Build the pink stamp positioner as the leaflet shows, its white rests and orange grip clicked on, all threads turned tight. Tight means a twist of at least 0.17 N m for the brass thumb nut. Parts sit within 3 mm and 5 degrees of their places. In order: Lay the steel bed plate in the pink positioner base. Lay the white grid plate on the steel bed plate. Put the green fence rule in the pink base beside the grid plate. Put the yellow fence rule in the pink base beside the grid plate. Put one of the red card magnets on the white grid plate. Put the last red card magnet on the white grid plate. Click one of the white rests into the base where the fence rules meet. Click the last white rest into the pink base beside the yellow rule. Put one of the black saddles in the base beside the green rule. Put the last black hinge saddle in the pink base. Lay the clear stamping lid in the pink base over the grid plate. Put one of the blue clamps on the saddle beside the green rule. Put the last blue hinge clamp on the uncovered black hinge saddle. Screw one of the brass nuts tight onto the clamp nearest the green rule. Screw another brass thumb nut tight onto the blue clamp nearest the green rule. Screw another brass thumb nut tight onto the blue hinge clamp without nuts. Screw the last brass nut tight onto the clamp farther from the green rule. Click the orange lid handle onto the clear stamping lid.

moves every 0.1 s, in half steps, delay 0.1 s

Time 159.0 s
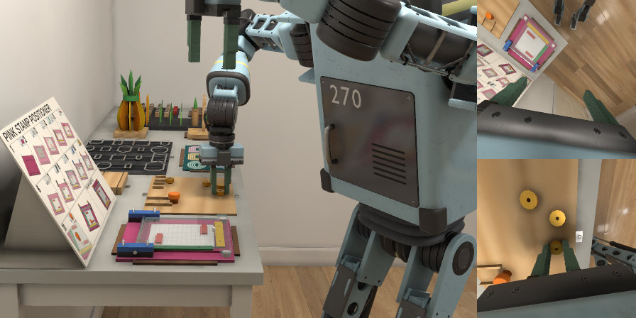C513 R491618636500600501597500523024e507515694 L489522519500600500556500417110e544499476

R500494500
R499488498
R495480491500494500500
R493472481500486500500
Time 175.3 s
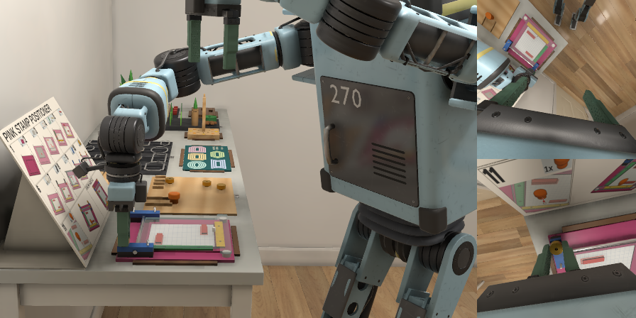C513 R449612532501600499490501600023e466536605 L489522519500600500556500417110e544499476

R500500500500508500500
R500500500500548500500
R500500500500592500500e500502500
R500500500502610499500
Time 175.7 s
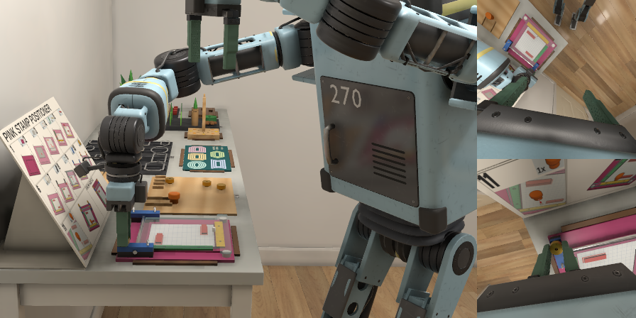C513 R449612532501600499505501600022e466536605 L489522519500600500556500417110e544499476

R500500500502614499500
R501500502500614500500e501504502
R501500502499614498500
R501500502501614497500
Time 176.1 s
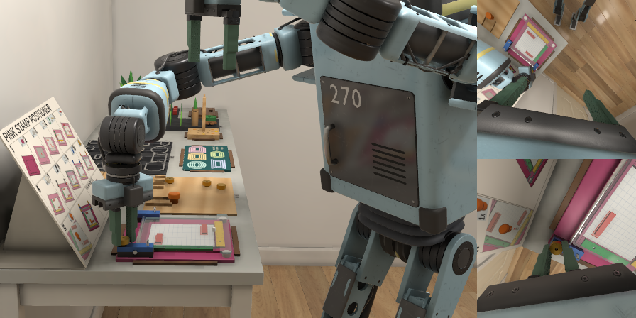C513 R449612532501600499578500563022e466537605 L489522519500600500556500417110e544499476

R501500502501614497500e501506502
R502500504502614499500
R502500504501614497500
R504500503501614497500e503506501
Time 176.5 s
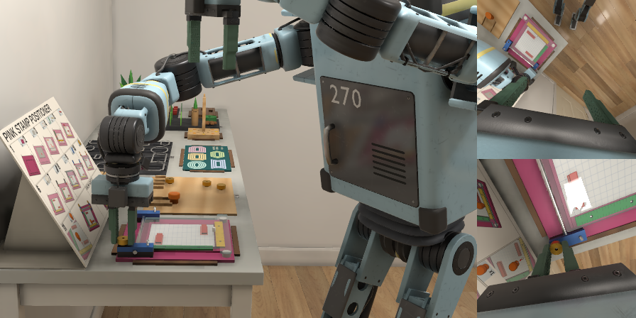C513 R449612532501600499598499482022e466539606 L489522519500600500556500417110e544499476

R504500503501614497500
R504500503501614497500
R505500502501614497500e501508502
R505500502501614497500
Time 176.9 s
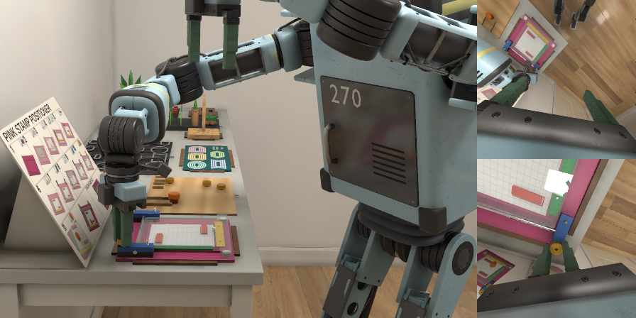C513 R448612532501600499551499414022e467541606 L489522519500600500556500417110e544499476

R505500502499614498500
R504500500499614498500e503508501
R504500500499612498500
R506500499499612498500
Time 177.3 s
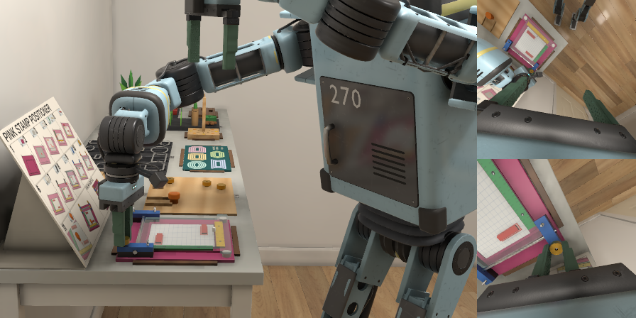C513 R448612533501600499468499405022e467542606 L489522519500600500556500417110e544499476

R506500499499614498500e503510501
R505500497499614498500
R505500497499606498500
R504500498499566498500
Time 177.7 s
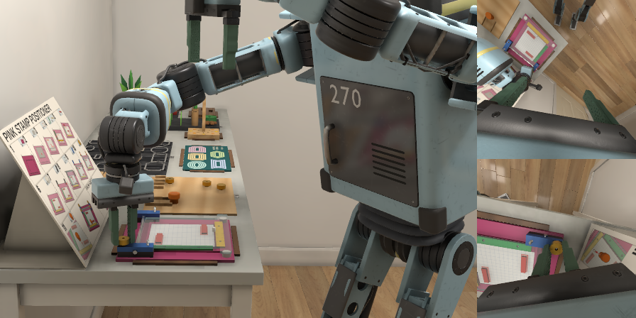C513 R448612533501600499408500462022e468545607 L489522519500600500556500417110e544499476

R504498498499524498500
hold
hold
R504498498499498498510
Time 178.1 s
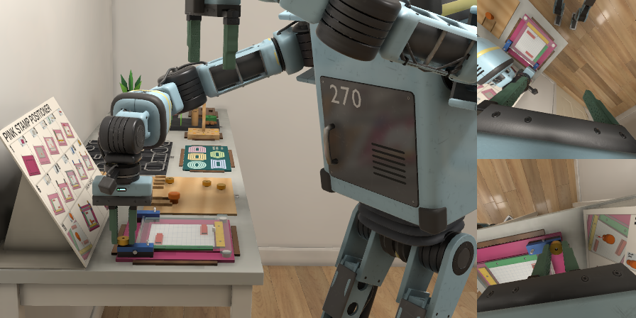C513 R449612533501600500400501491022e469546607 L489522519500600500556500417110e544499476

R504498498499498498508
hold
hold
R499502498500492500500
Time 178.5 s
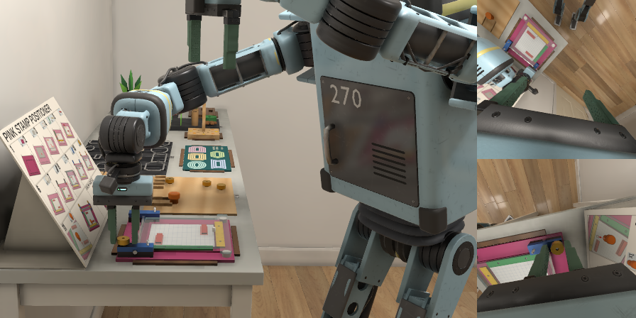C513 R449612533501600499400501491030e469546607 L490522519499600500556500417110e544499476

R499502498498452501500
R500500500498410501500e496486500
R500498500500390500500
R498498501500386500500
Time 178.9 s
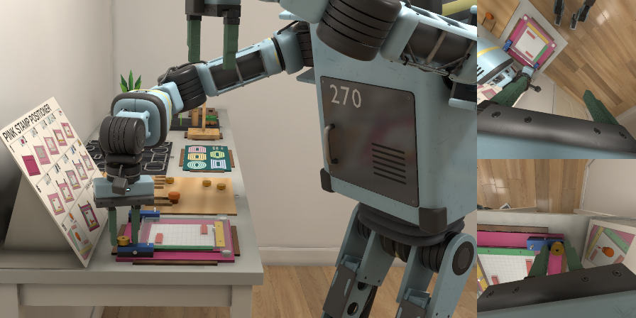C513 R449612532501600499410501457030e468545607 L489522519500600500556500417110e544499476

R501502502500386500500
R498500501500386500500e493486499
R500500500500386500500
R500500500500388500500
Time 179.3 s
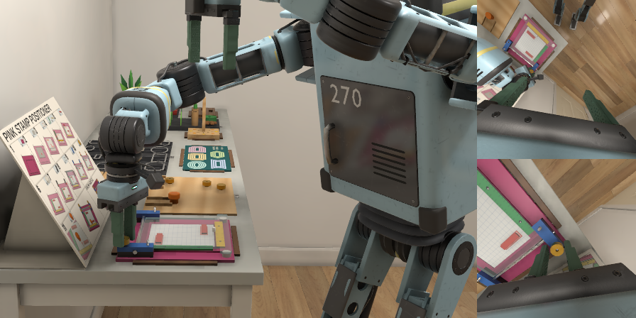C513 R449612532501600499473499404030e467542606 L489522519500600500556500417110e544499476

R500498500498386501500
R500500500500386500500e497486499
R500502500500386500500
R499500498500386500500
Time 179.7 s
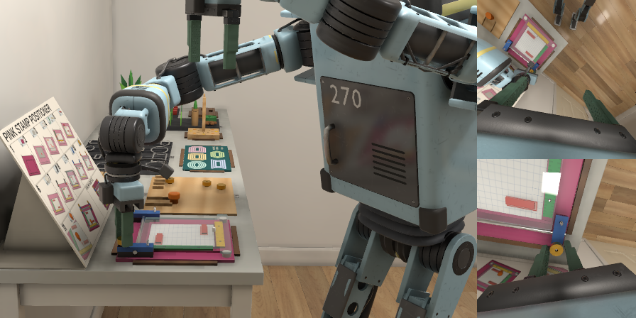C513 R449612533502600499555498416030e467540606 L490522519500600500556500417110e544499476

R500500500500386500500
R500498500500386500500e497488499
R501500502498386501500
R500500500498386501500
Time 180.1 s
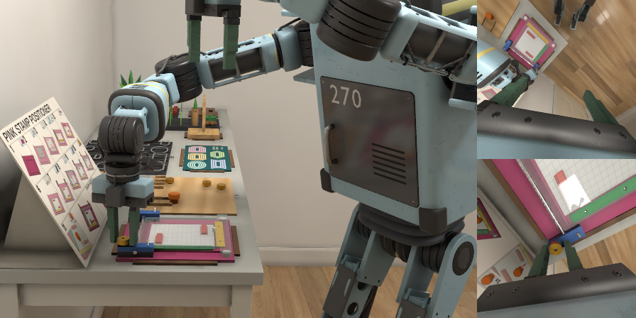C513 R449612532502600499599498487030e466539606 L489522519500600500556500417110e544499476

R498500501501386502500
R500500500501386502500e500488496
R500500500500386500500
R500500500500386500500
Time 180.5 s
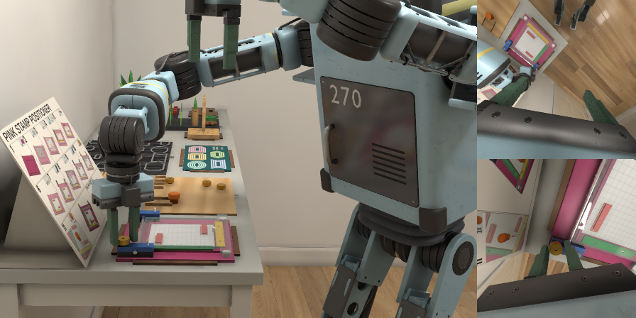C513 R449612533501600499575500566030e466537606 L490522519500600500556500417110e544499476

R501502502500388500500
R500500500498394501494e497492499
R499498498498432501500
R500500500500476500494
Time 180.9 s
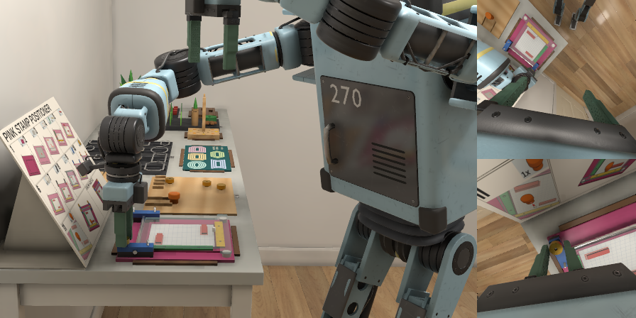C513 R449612532501600499501501600024e466536605 L489522519500600500556500417110e545499476

hold
R500500500500508500500
R500500500500548500500
R500500500500590500494
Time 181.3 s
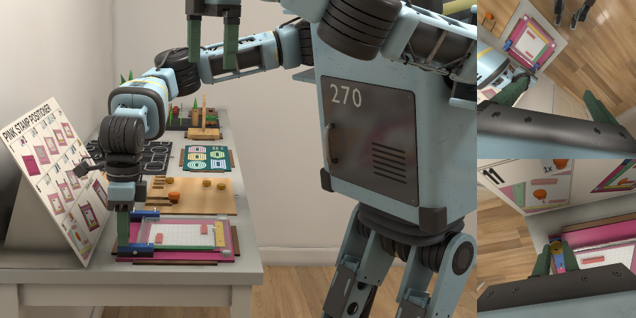C513 R449612532501600499492501600023e466536605 L490522519500600500556500417110e545499476

R500500500502610499500e500504500
R500500500501614497500
R501500502499614498500
R501500502500614500500e501502502
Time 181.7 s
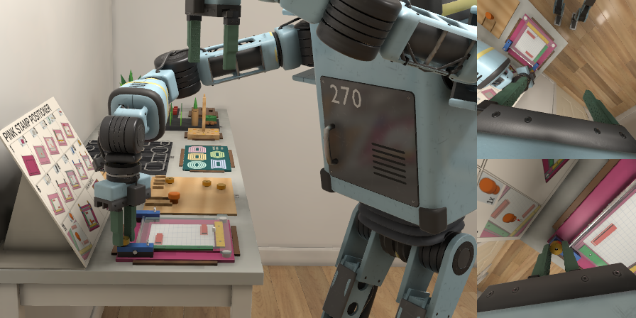C513 R449612532501600499563500578022e466537605 L489522519500600500556500417110e544499476

R501500502502614499500
R501500502502614499500
R501500502501614497500
R503500501501614497500e501504502
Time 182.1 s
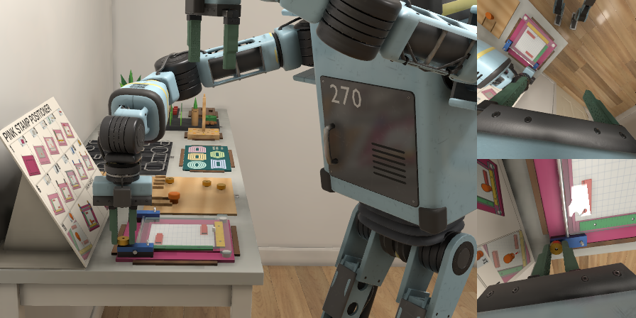C513 R449612532501600499600499504022e466538606 L489522519500600500556500417110e544499476

R504500503501614497500
R504500503501616497500
R504500503501620497500e503506501
R504500503499620498500
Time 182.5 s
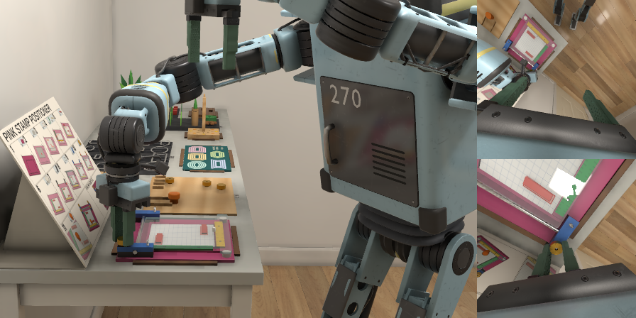C513 R448612532501600499568499426022e467540606 L489522519500600500556500417110e544499476

R504500500499618498500
R504500500499618498500
R504500500499620498500e503508501
R504500500499620498500
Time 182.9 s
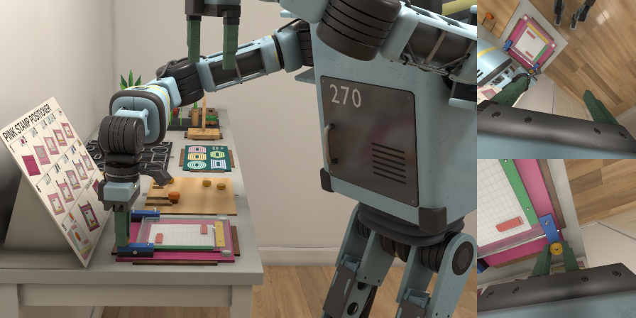C513 R448612533501600499485499401022e468542606 L489522519500600500556500417110e544499476

R504500500499614498500
R504500500499604498500e503508501
R503500501501596497500
R501500502501592497500
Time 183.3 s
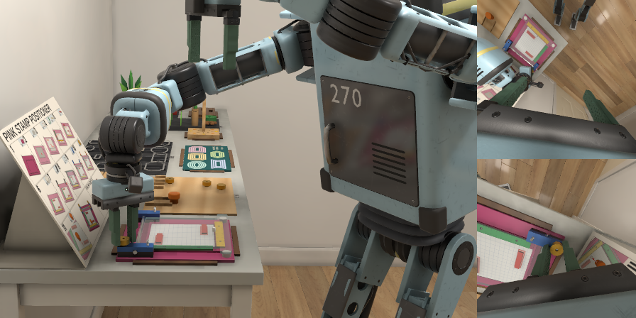C513 R449612532501600499417500444024e468544607 L489522519500600500556500417110e545499476

R503500501500572500500
R503500501500534500500
hold
hold
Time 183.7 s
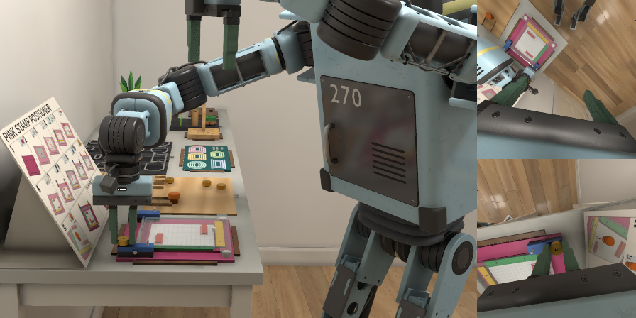C513 R449612532501600498401501489023e469546607 L489522519500600500556500417110e545499476

R503500501502502499510
R503500501502502499508
hold
hold
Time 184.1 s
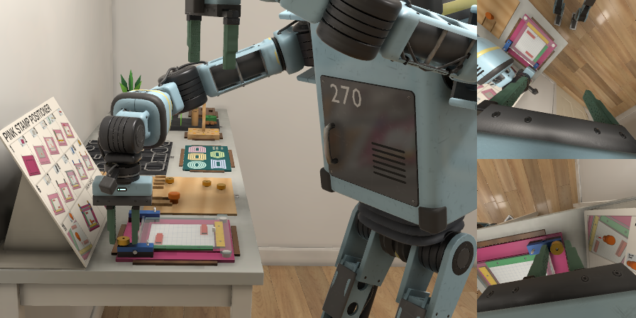C513 R449612533501600499400501490033e469546607 L489522519500600500556500417110e545499476

hold
R499494498
R500488500
R504480507500494500500
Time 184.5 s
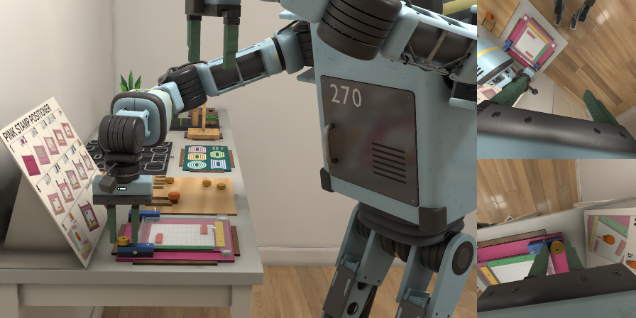C513 R449611532501600499400501491031e469546606 L489522519500600500556500417110e545499476

R506474517500486500500
R512474537500472500500e485480546
R520478557500454500500
R527486580500438500500
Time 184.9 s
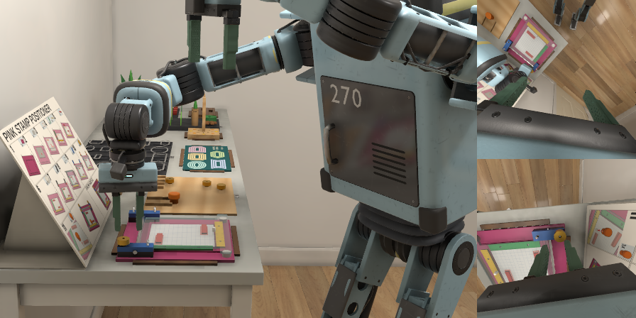C513 R451606538501600499403501475031e467543612 L489522519500600500556500417110e545499476

R532492594499428498503
R537500600499424498500
R538502602500422500500
R537504600502422499500e515476596
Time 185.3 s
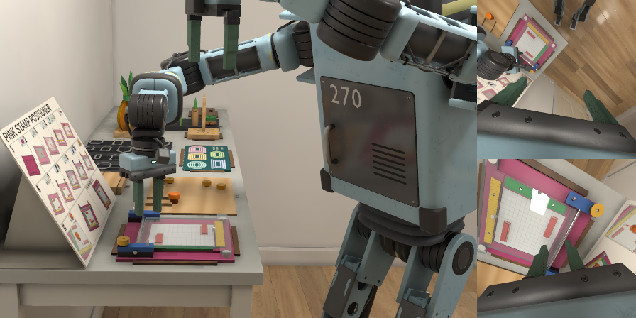C513 R458605559501600498430499428034e466540633 L489522519500600500556500417110e544499476

R537504600502420499500e521472595
R536502603502420499500e530472595
R538504602502422499500e535472592
R537506600499422498500
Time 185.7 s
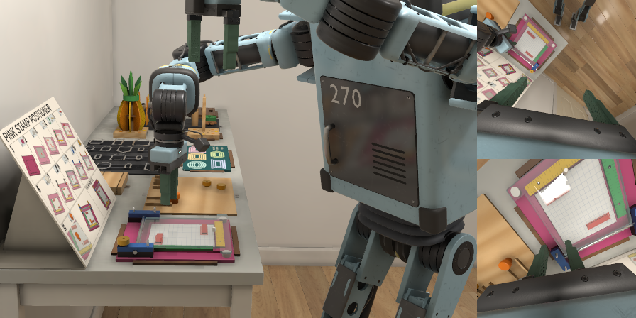C513 R466605581500600499483499401034e471535654 L490522519499600500556500417110e544499476

R537508600501422497500
R535504601500420500500
R537504600500420500500
R537506600500422500500
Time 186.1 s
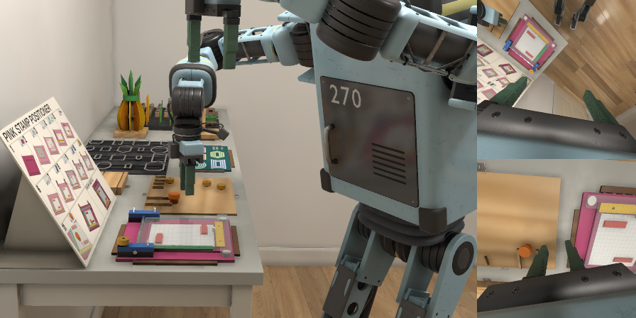C513 R474606603500600499542499409034e482528674 L489522519500600500556500417110e544499476

R537506600502420499500
R537506600502420499500
R538508602500422500500
R537510600500430500500
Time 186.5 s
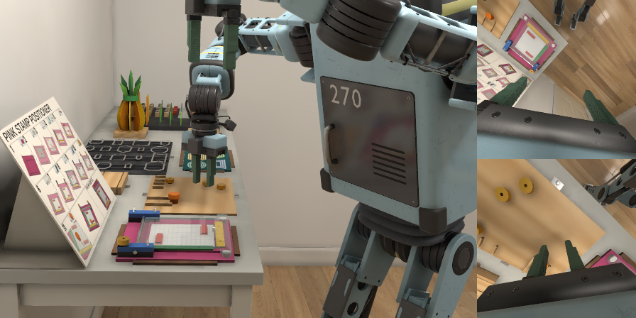C513 R482608625501600500586499448034e498517689 L489522519500600500556500417110e544499476

R536510598500440500500e576448535
R532512585500456500500e565458526
R525514571500472500500
R517514547502486499500
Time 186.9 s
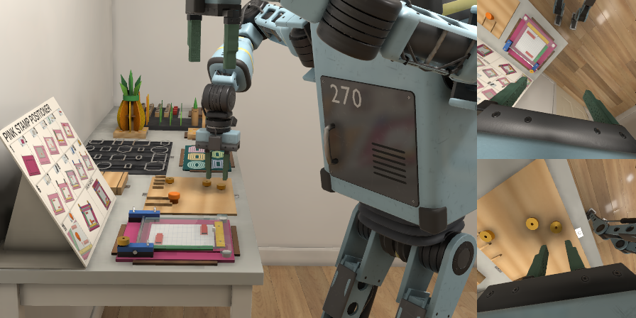C513 R489610645500600500599500485034e514506697 L490522519499600500556500417110e545499476

R509512527
R504510512
R502506504
hold
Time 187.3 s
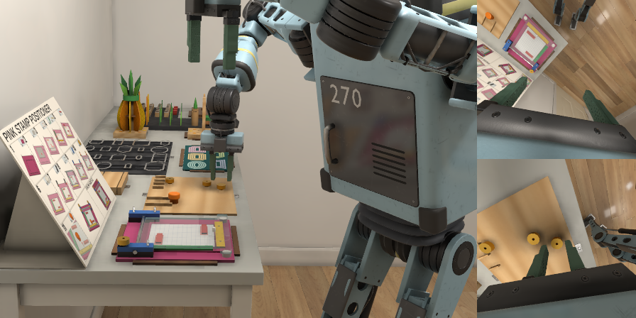C513 R491613650500600500599500489034e517503698 L489522519500600500556500417110e544499476

hold
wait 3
Re505506502
Re512514505
Re521520510
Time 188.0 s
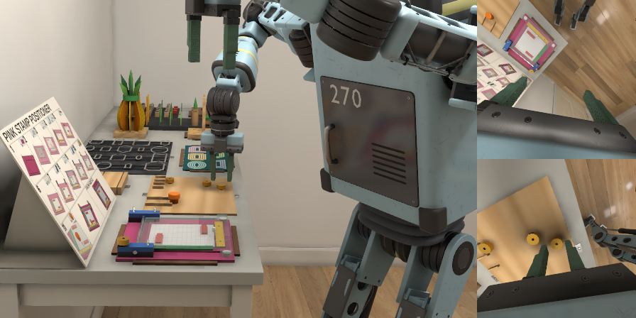C513 R491613650500600500599500489034e517503698 L489522519500600500556500417110e544499476

Re523522511
R500502500e521522510
Re522522509
Re522524509
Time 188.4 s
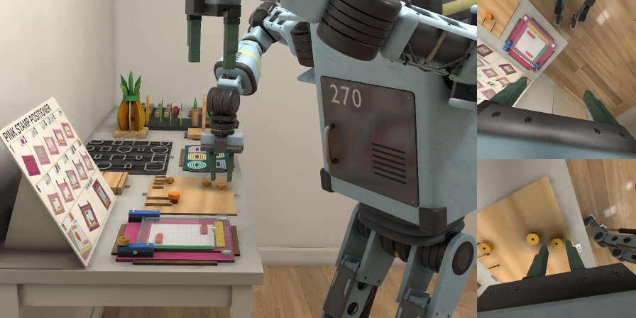C513 R491613650500600500599500489034e522508700 L490522519499600500556500417110e544499476

Re524526508
Re524526508
Re525530505
R499500498e529530508
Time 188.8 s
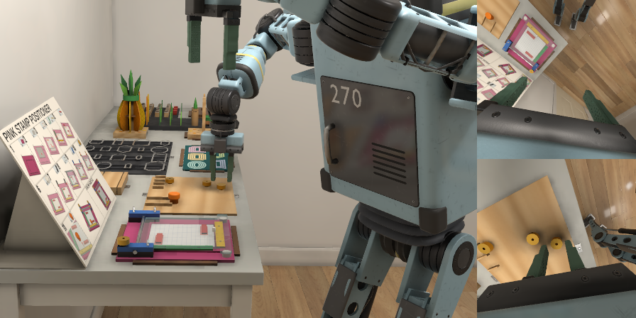C513 R491613650500600500599500489034e527513702 L490522519500600500556500417110e544499476

Re522528504
hold
hold
hold
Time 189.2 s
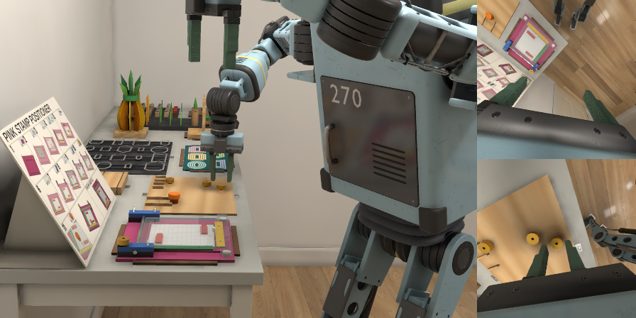C513 R491613650500600500599500489034e531519703 L490522519499600500556500417110e545499476

hold
R500504500
R501510502500498500500e487492497
R501516502e480490497
R501520502e478492496
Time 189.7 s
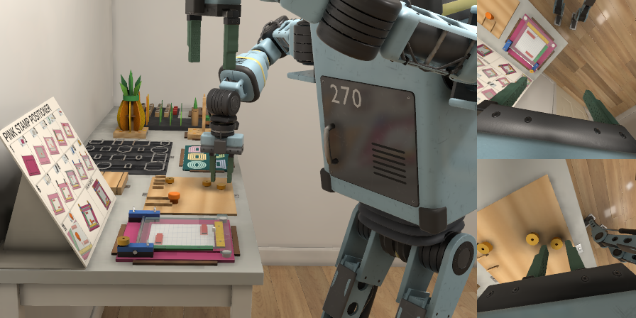C513 R491614650500600500599500489034e530518702 L490522519500600500556500417110e544499476

R498516501e480492497
R501512502499500498494e482492496
hold
R500502500500500500494
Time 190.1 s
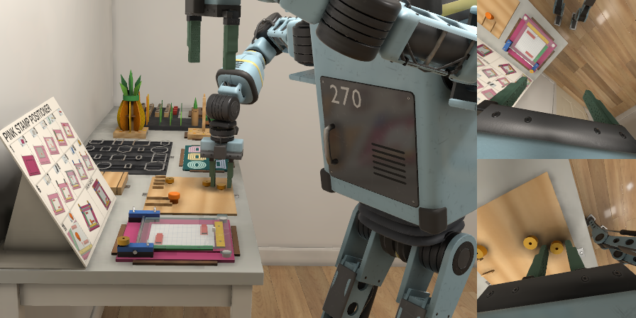C513 R491618650501600500599499490033e525516701 L489522519500600500556500417110e544499476

R500500500501500502494
hold
R500500500500500500494
hold
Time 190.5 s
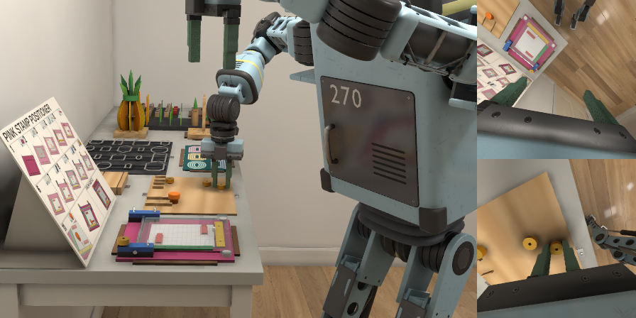C513 R491618650500600500599500490024e525516701 L489522519500600500556500417110e544499476

R500500500500500500494
hold
R500494500
R499488498
R498480492500494500500
R495474482500486500500
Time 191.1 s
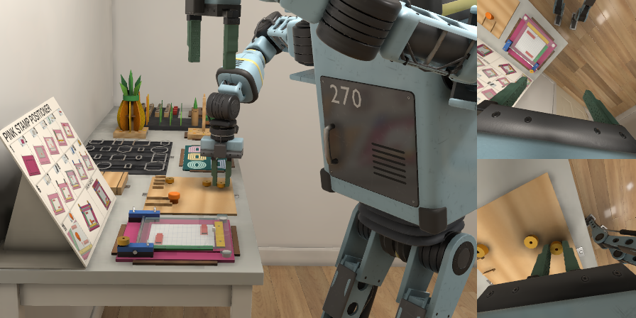C513 R491616650500600500600500490024e526516702 L489522519500600500556500417110e544499476

R490470462500472500500
R486470442499456498500
R479474423499440498500e430514477
R474482408500430500500
